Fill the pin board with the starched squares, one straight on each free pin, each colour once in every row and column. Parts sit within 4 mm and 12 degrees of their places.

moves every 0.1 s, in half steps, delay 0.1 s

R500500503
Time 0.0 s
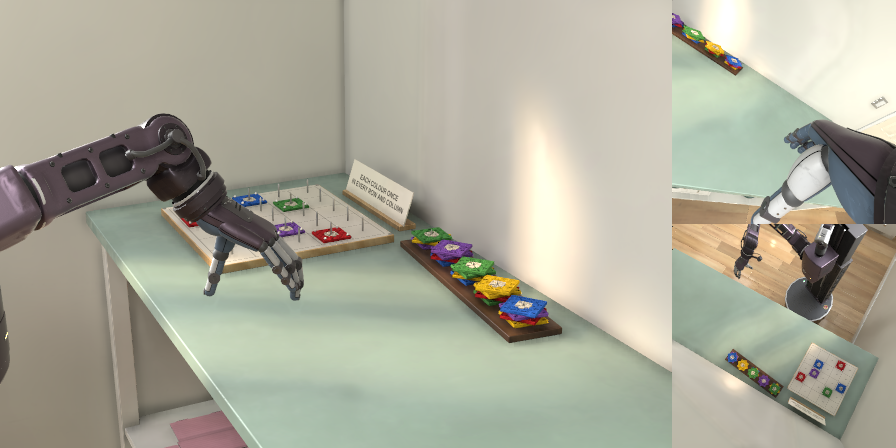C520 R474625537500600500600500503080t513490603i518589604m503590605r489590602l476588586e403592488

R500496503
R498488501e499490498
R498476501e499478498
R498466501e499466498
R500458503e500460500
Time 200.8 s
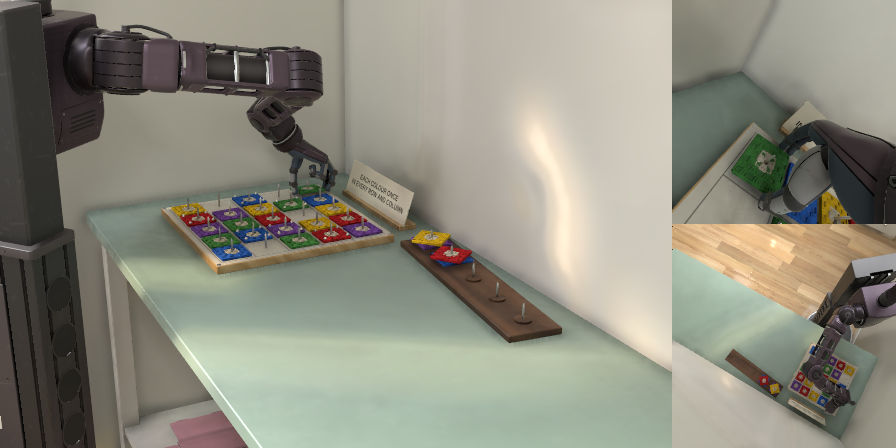C520 R484673780500600500592500540061t513503604i520575605m505576605r492535550l482534545e481599712

R497470500e505478497
R497464500r500500502l500500501
R497468500l500500501
R499478496r500500502l500500501
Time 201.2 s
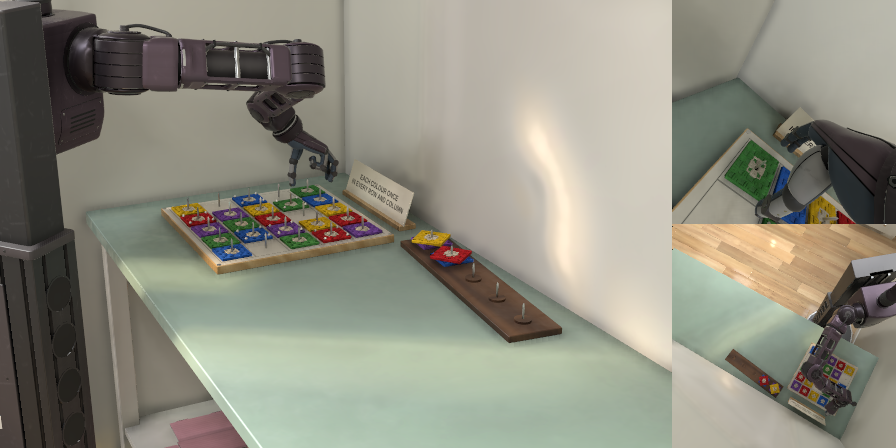C520 R484667780500600500592499540069t513498604i520580605m506580605r492534552l482534546e482596711

R506482481l500500501
R513482464r500499503l501499503
R525482441
R533484423
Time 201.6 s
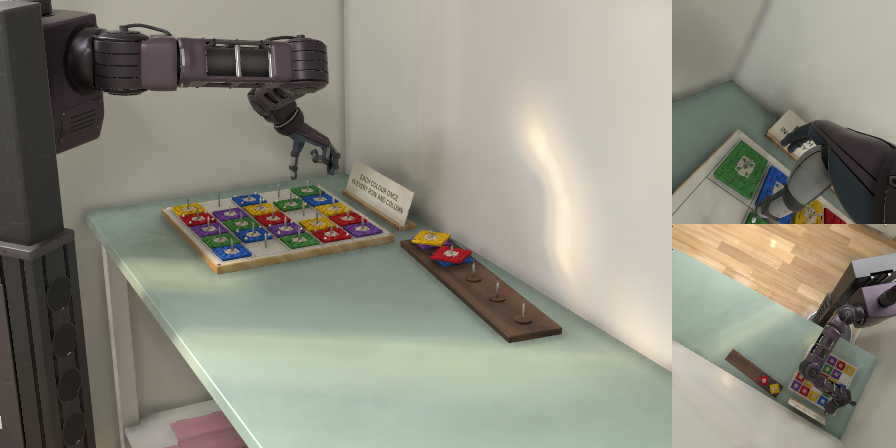C520 R486663775500600500592499540069t513498604i520580605m506580605r492534555l482533549e485593703

R541490412498504501500
R546496409498508501500
R551500405500512500500e511488409
R554500406500516500500
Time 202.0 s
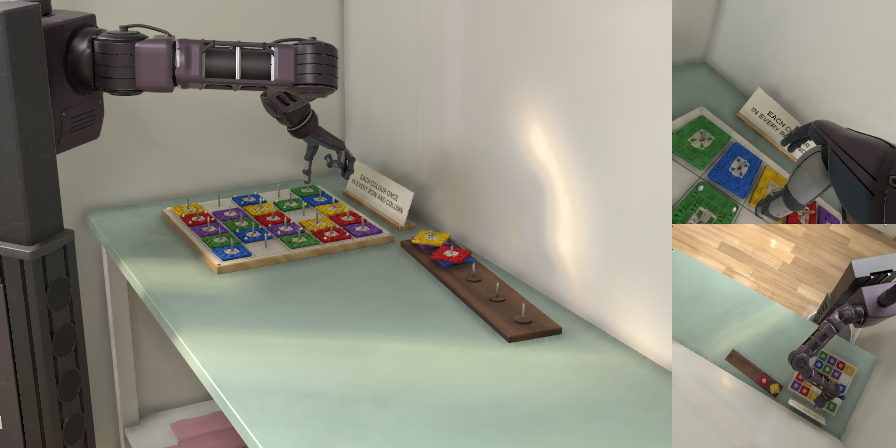C520 R495662756500600500593500536069t513498604i520580605m506580605r492533556l482533550e488592684

R555498412500520500500
R559498414500522500500
R564500413499526498500
R564498418499530498500
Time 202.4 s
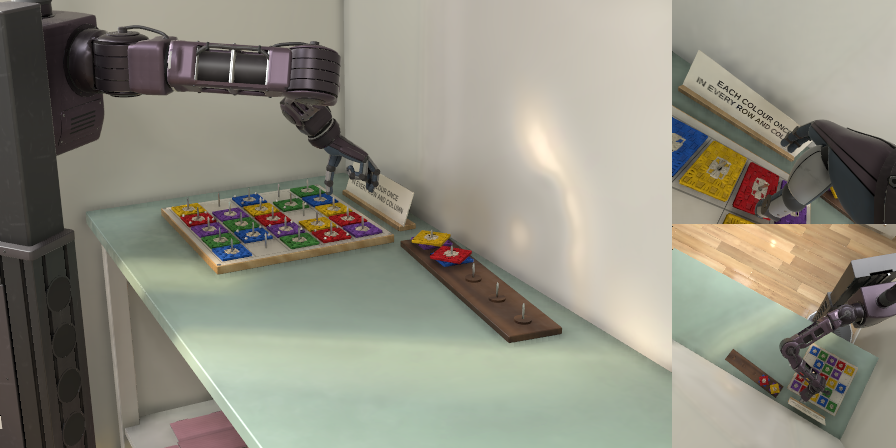C520 R507662737500600501597500522069t513498604i520580605m506580605r492533556l482533550e487591668

R566498419500534500500
R565500425500536500500
R560500433497536500500
R561500437497538500500
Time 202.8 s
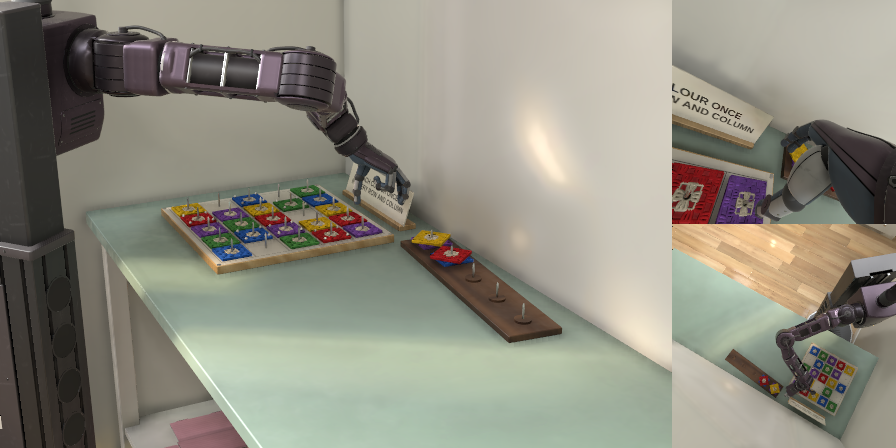C520 R521662721500600501600500498069t513498604i520580605m506580605r492533556l482533550e486591659

R558502444500538500500
R555504449502536499500
R548506457499532498500
R542510466499528498500
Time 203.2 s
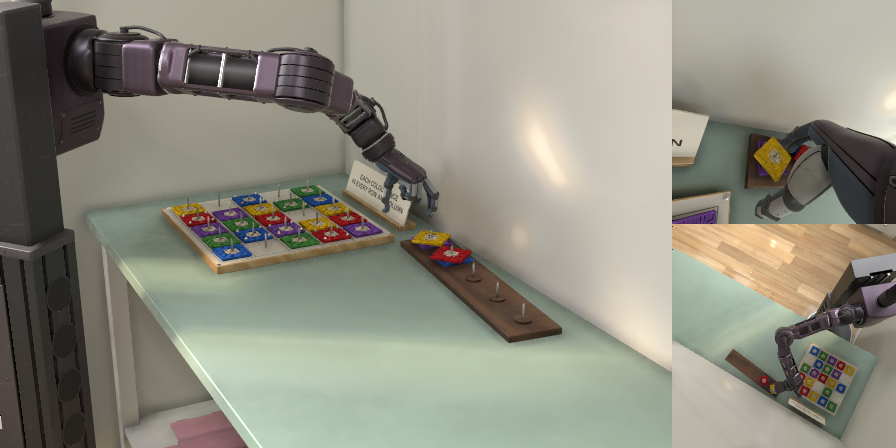C520 R533663709500600501596501472069t513498604i520580605m506580605r492533556l482533550e485591659

R532512475499522498500e505498518
R520512483499516498500
R510510490
R504510495500504500500
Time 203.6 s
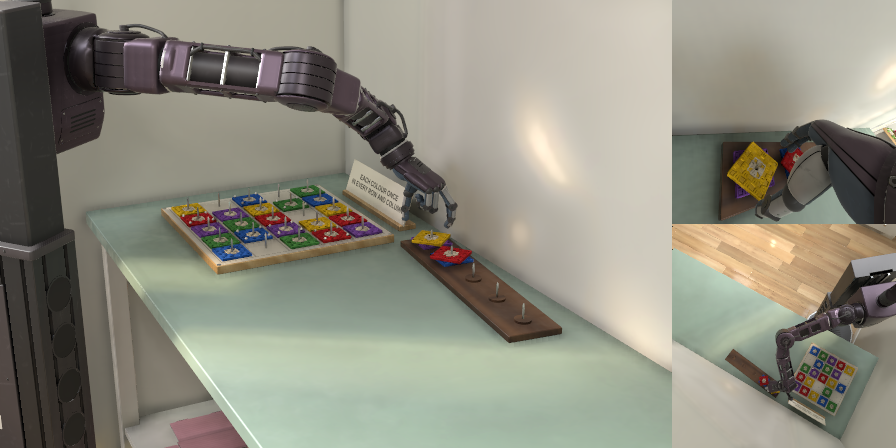C520 R540665704500600500591500458069t513498604i520580605m506580605r492533556l482533550e486591662

hold
hold
hold
hold
hold
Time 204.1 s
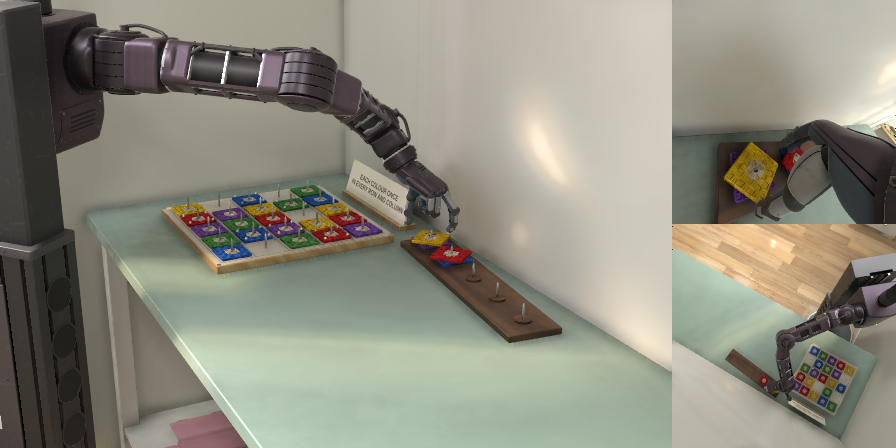C520 R540666703500600500590500457069t513498604i520580605m506580605r492533556l482533550e486591662

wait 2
R498512501500498500500
R497526500500494500500
R497532500
R497528500
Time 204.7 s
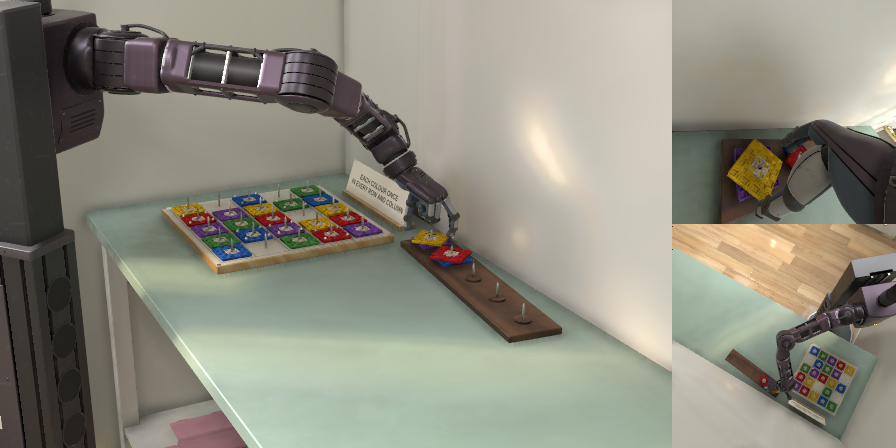C520 R540671703500600500591500459069t513498604i520580605m506580605r492533556l482533550e487592663

R498520501
R498512501
R498504501
hold
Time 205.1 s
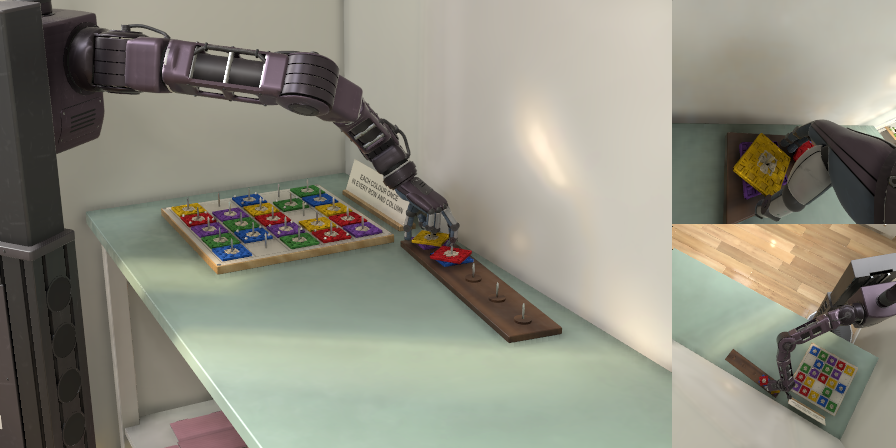C520 R540674704500600500591500459069t513498604i520580605m506580605r492533556l482533550e487593665

R497500500
hold
Rt500506500i500496500m500495500
hold
Rt500506500i500496500m500495500
Rt500506500i500496500m500495500
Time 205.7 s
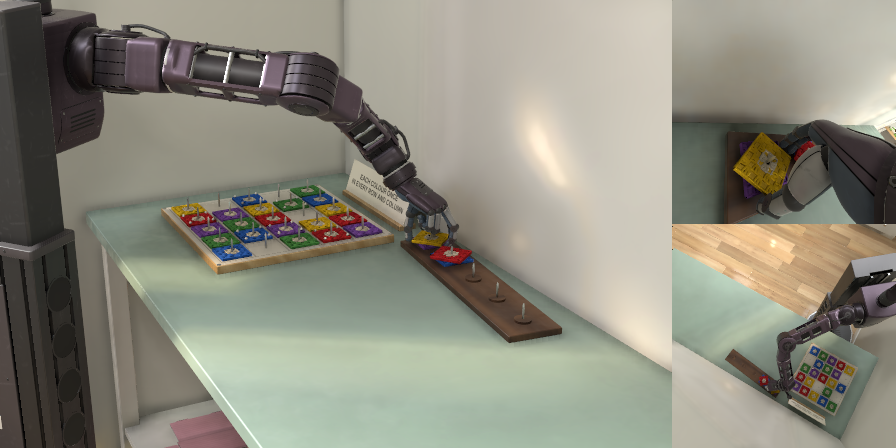C520 R540674703500600500591500459061t513503604i520577605m505576605r492533556l482533550e487593665

Rt500506500i500496500m500495500
Rt500501500i500496500m500499500
Ri500495500
Rt500505500i500499500m500498500r500500499
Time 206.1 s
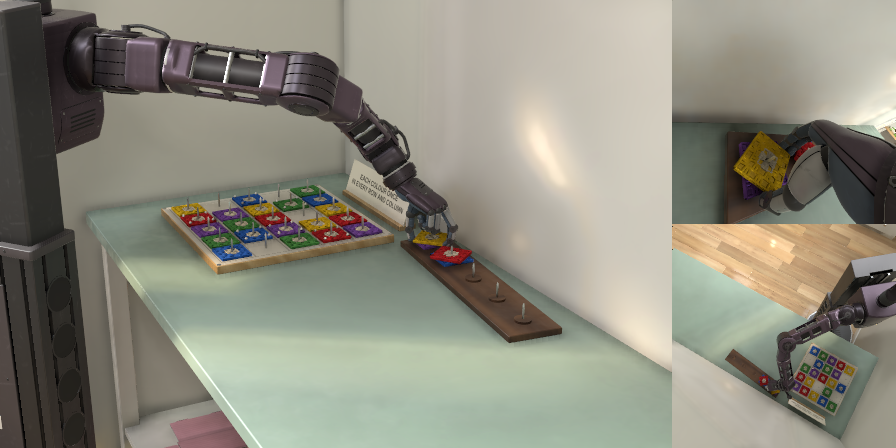C520 R540674703500600500591500459056t513505604i520574605m505574605r492533556l482533550e487593665

Rt500508500i500499500m500496500r500500498l500500498
Rr500500497
Ri500497500l500500498
Rr500500498l500500498
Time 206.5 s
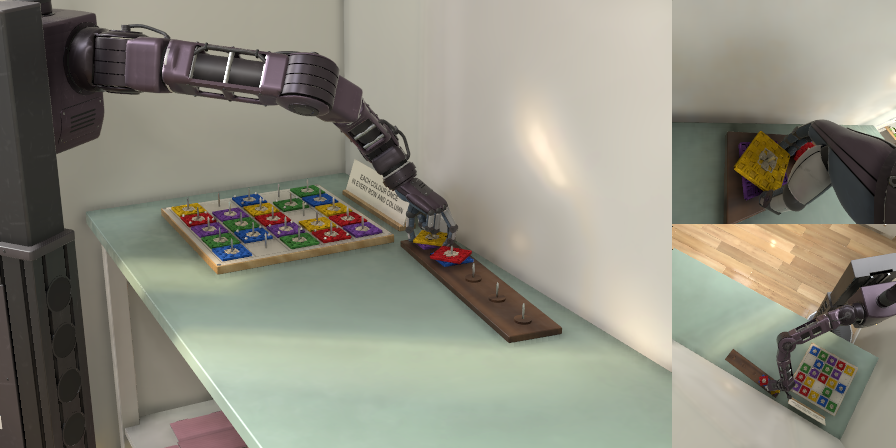C520 R540674703500600500591500459055t513506604i520574605m505574605r492533553l482533548e487593665

Rr500500498
Rl500501498
R498496501
R498490501r500501499
R497484500
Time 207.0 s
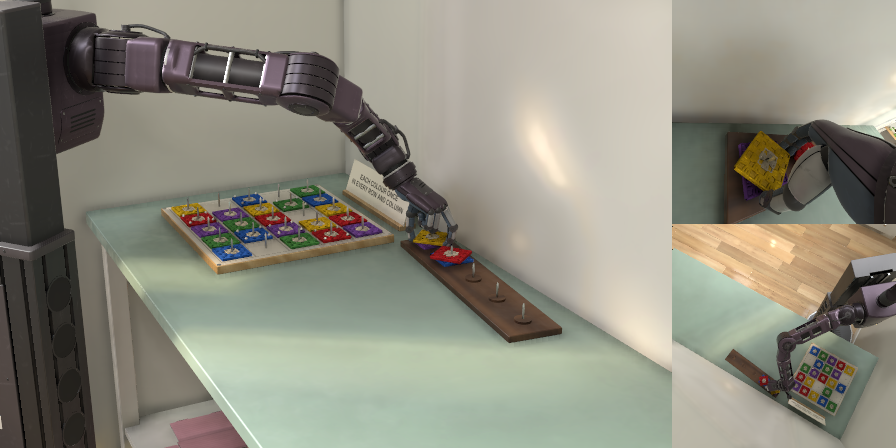C520 R540674703500600500591500459055t513506604i520573605m505574605r492534551l482534545e487593665

R497476500
R498470501r499501499
R498466501
R497468502500498500500
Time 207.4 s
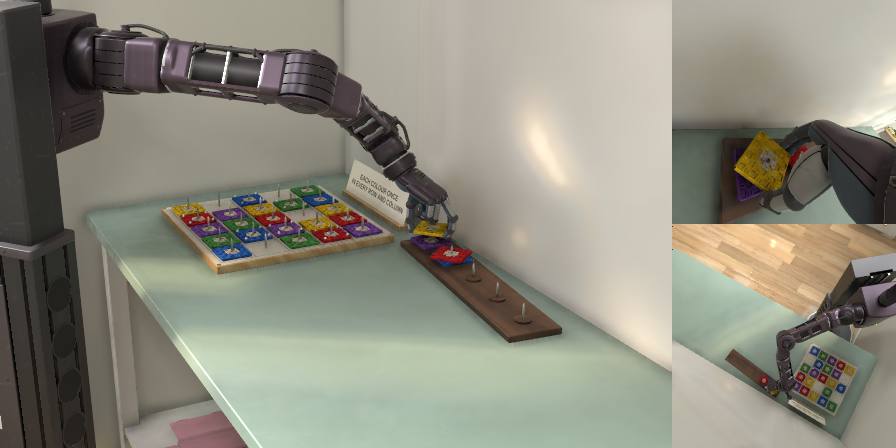C520 R540668703500600500591500459055t513506604i520573605m505574605r491535550l482534545e486591662

R492472506500490500500
R485478510500482500500
R479480515500474500500
R475482520500468500500
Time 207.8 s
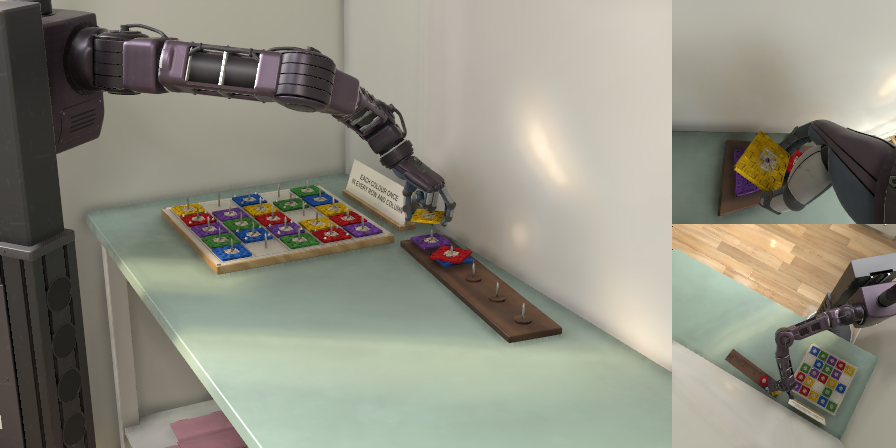C520 R538663705500600500596500470055t513506604i520573605m505574605r491535550l482534545e485590658

R471490521500464500500
R469496522500460500500
R466500521500460500500
R466498521500460500500
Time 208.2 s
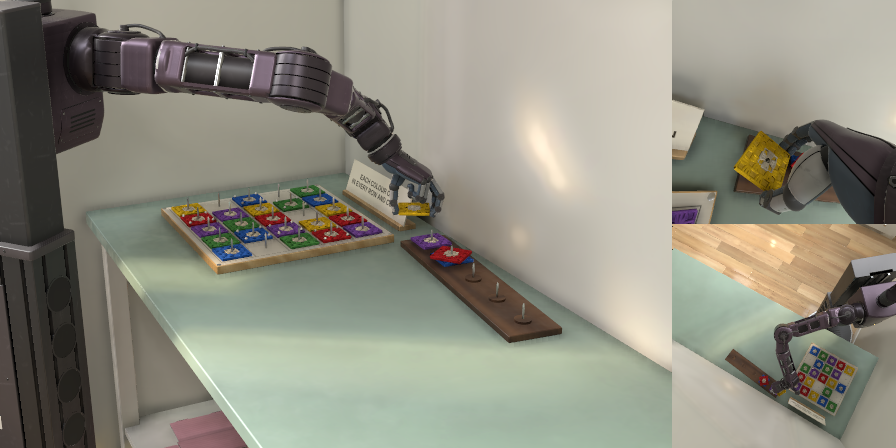C520 R532662710500600500600500498055t513506604i520573605m505574605r491535550l482534545e484589653

R468498520500460500500
R467498519500460500500
R465500517500460500500
R465500517501460502500
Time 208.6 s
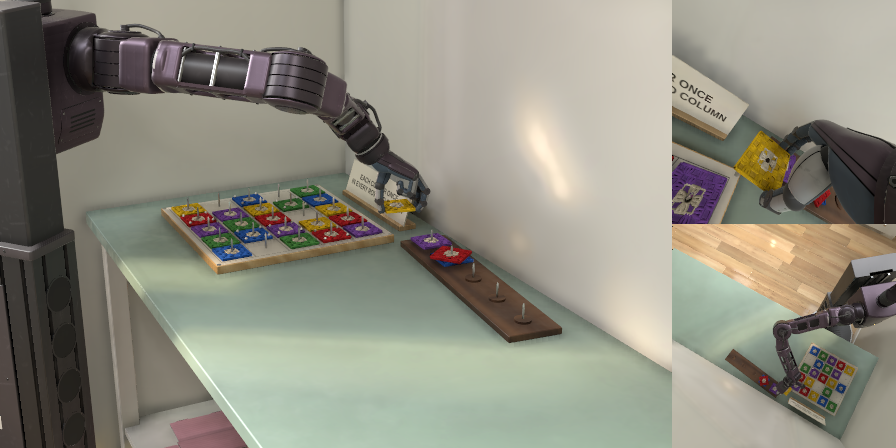C520 R525662714500600499596500527055t513506604i520573605m505574605r491535550l482534545e482589649

R464500515501460502500
R463498514500460500500
R464498511500460500500e489502481
R462500512500460500500e490504483
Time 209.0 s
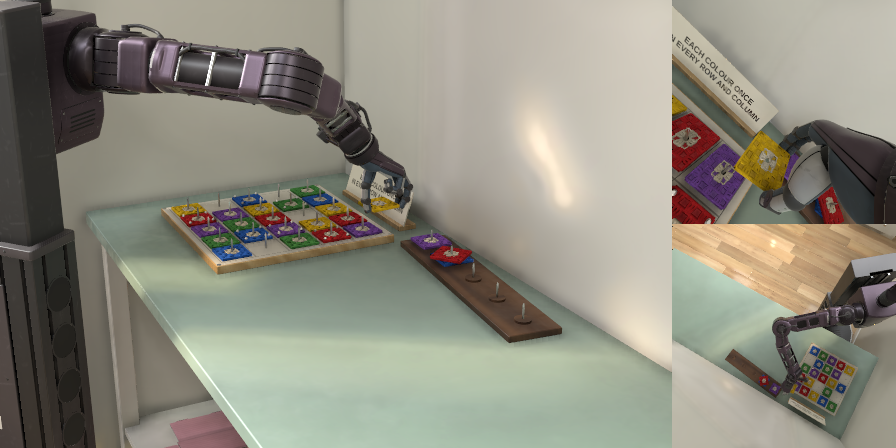C520 R518662717500600500585500553055t513506604i520573605m505574605r491535550l482534545e481588646

R462500512500460500500e490504485
R463500509500462500500
R460500506501460502500
R459500504501460502500
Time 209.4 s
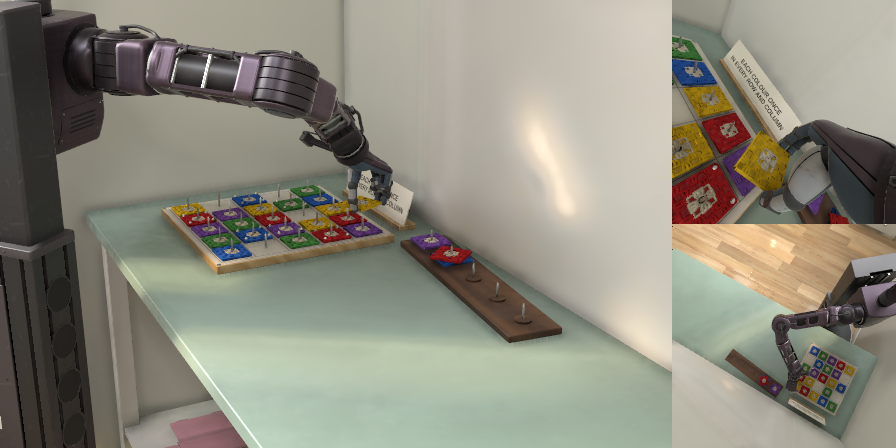C520 R510662719500600500566500575055t513506604i520573605m505574605r491535550l482534545e479589643

R459498504500460500500
R458500503500460500500
R457500498500460500500
R456500497500460500500
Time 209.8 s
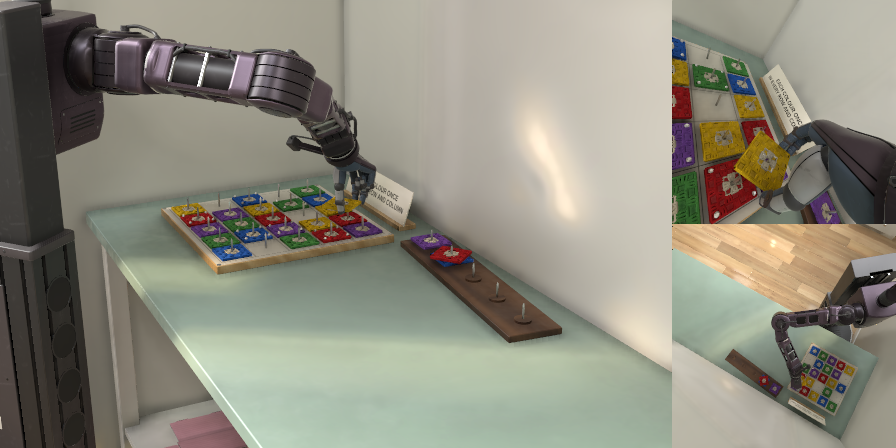C520 R502662719500600500542500591055t513506604i520573605m506574605r491535550l482534545e477587640

R455500495500460500500
R454500493500460500500
R450500489500460500500
R448500485500460500500
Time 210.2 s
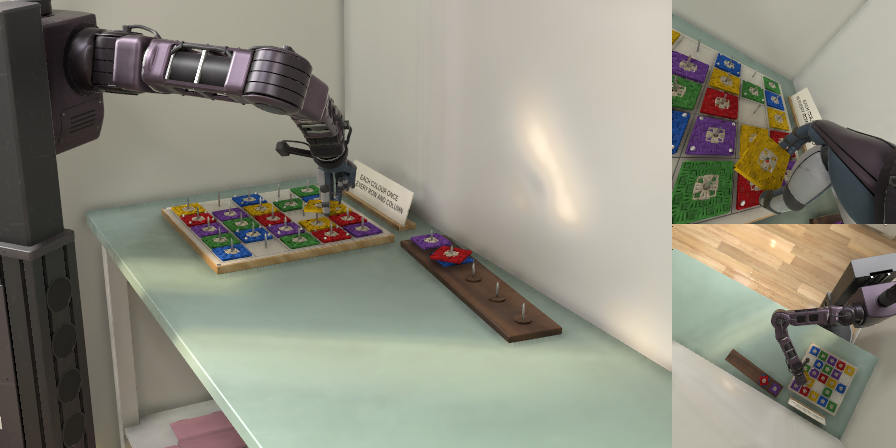C520 R492662717500600500514500599055t513506604i520573605m505574605r491535550l482534545e476585638

R446500482500460500500
R443500479500460500500e488500479
R442502473498458501500
R442506470498460501500
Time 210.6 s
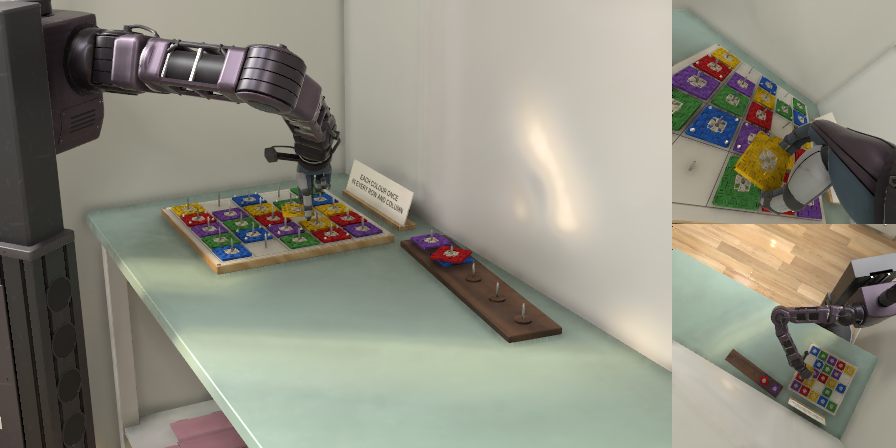C520 R481662712500600500486500599055t513506604i520573605m506574605r491535550l482534545e474585634

R446510469500464500500
R453514472500470500500
R464514477500478500500
R473514482500486500500
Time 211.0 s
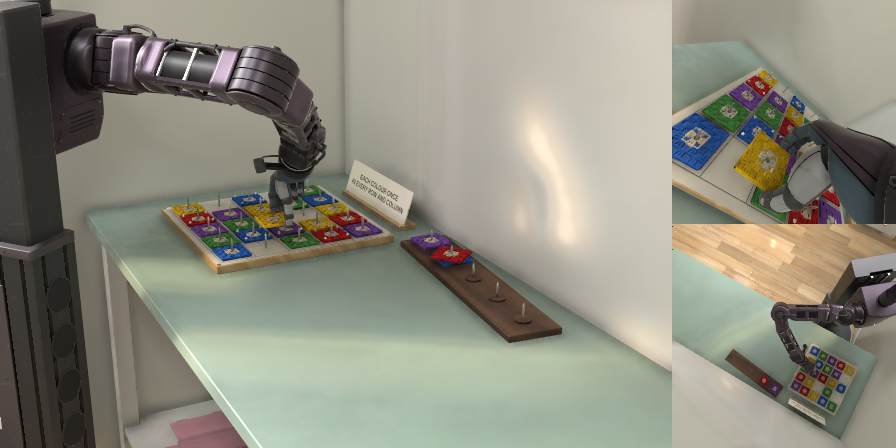C520 R471665706500600501464500593055t513506604i520573605m505574605r491535550l482534545e472584632

R486512490500492500500
R492510496t501507500i499497500
hold
hold
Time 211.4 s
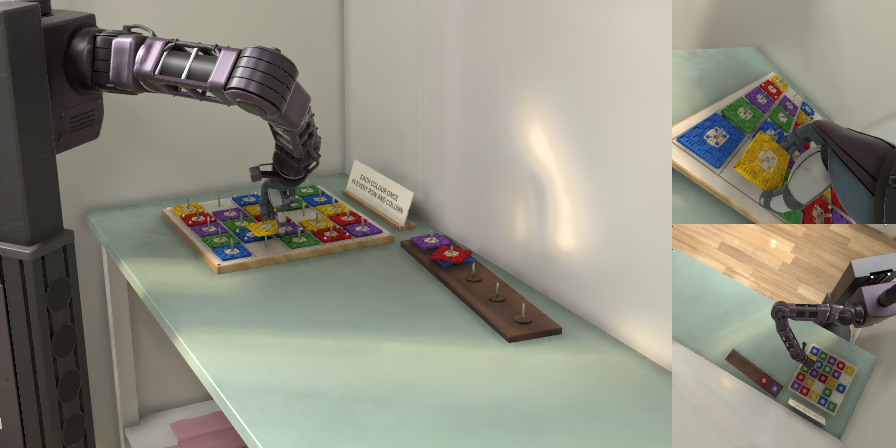C520 R470667705500600501461499592055t513506604i520573605m505574605r491535550l482534545e471584631

hold
R498500504497500502500
R496502505493500505500
R498506504
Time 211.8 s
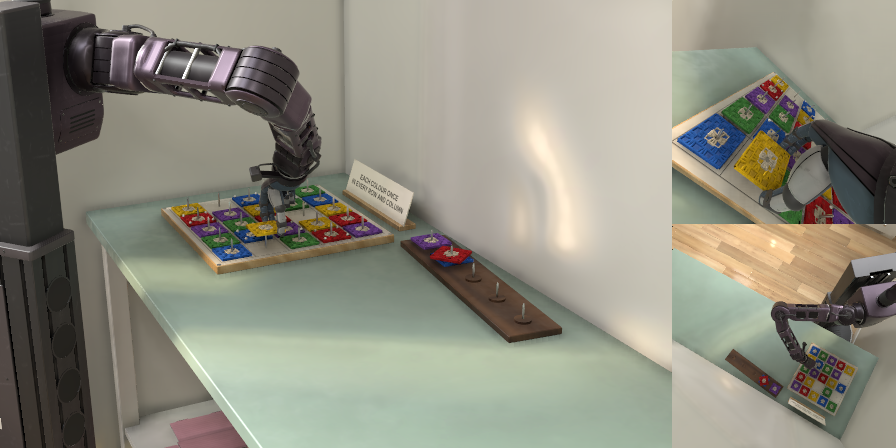C520 R469667705498600499461501592054t514506604i520573605m505574605r491535550l482534545e472585632

R498508504
R498508501
R498510501
R498510501
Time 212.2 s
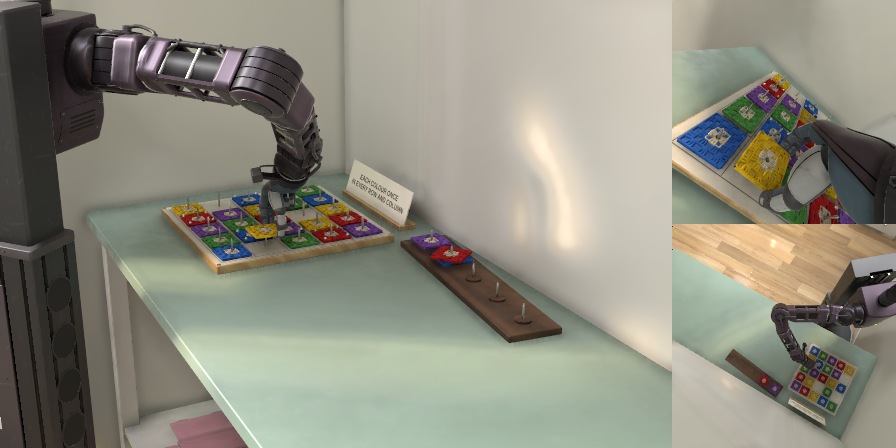C520 R469669705498600498461501592054t514506604i520573605m505574605r491535550l482534545e473585634

R500508503
R498504501
hold
hold
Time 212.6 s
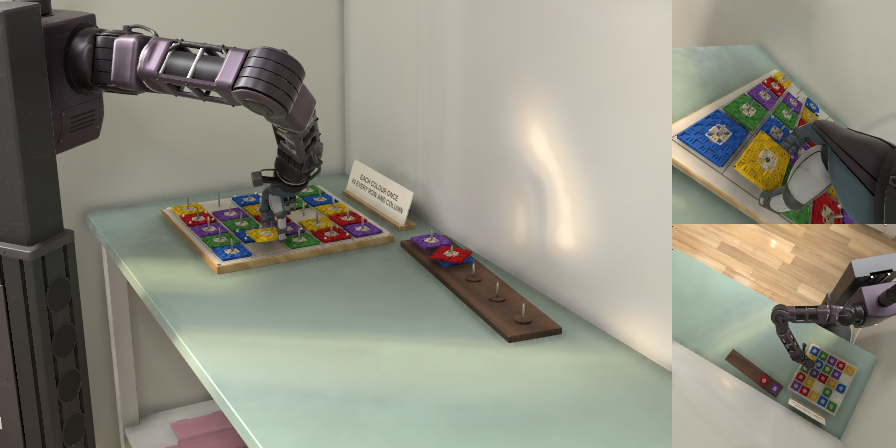C520 R469670705498600498461501592054t514506604i520573605m505574605r491535550l482534545e474585634

hold
R498508504t499507500m500496499
R498514504
R498514501
R498508501
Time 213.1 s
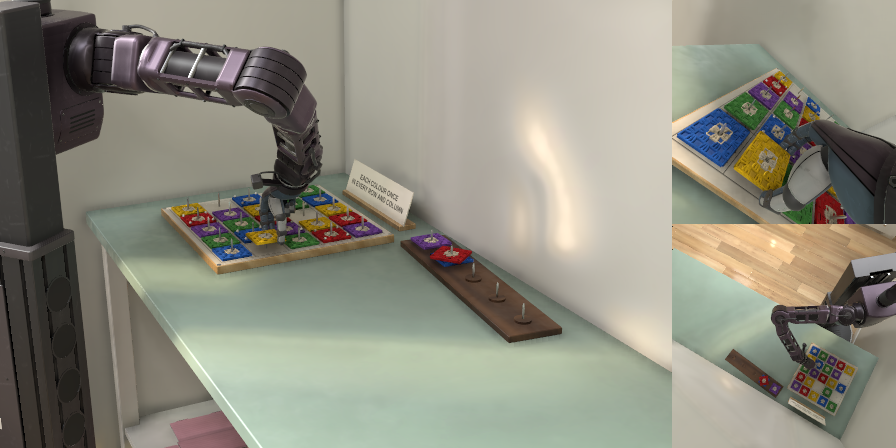C520 R469672705498600498461501592054t513506604i520573605m505574605r491535550l482534545e475586636

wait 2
R498500501
hold
Rt500505500i500498500m500497500
Rt500502500i500499500m500499500
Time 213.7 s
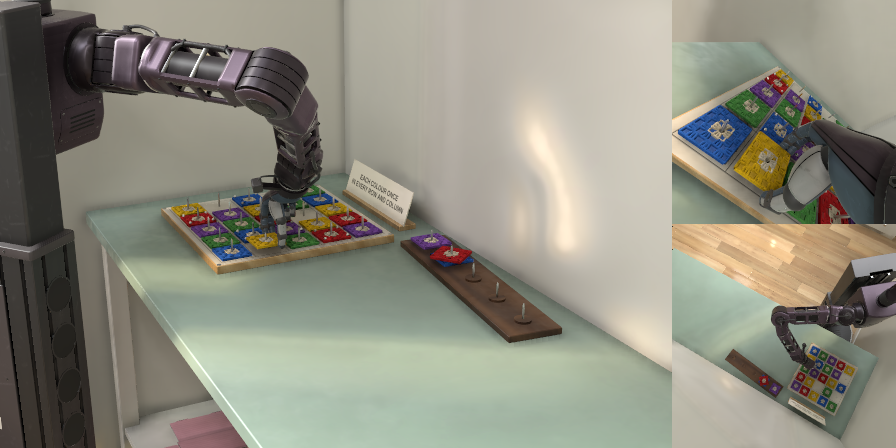C520 R469673705498600498461501592055t513506604i520573605m505574605r491535550l482534545e475586636

R497496502t500499500i500501500m500501500
R497494502t500497500i500503500m500503500
R498490501t500495500i500506500m500505500
R500484503t500493500i500506500m500506500r500500502l500500501
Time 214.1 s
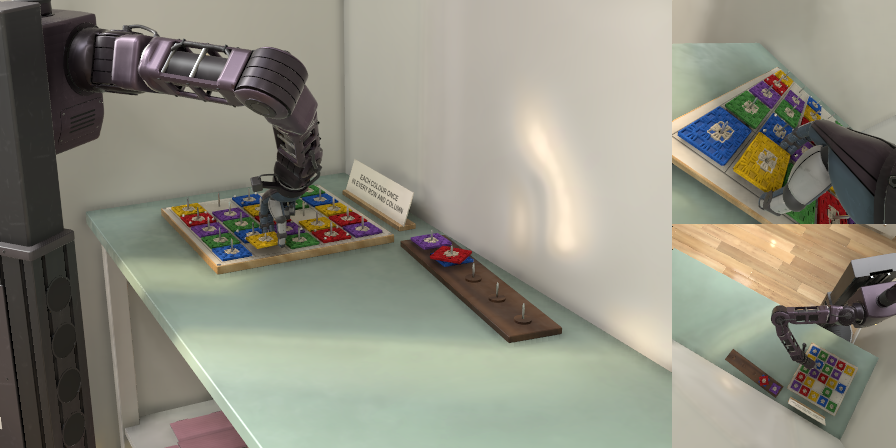C520 R469672705498600498461501592060t513503604i520576605m506577605r491535550l482534545e474586635

R500478503t500495500m500503500r500500503
R498470501i500501500
R498466501l500500501
R506470501500506500500r500500502l500500501
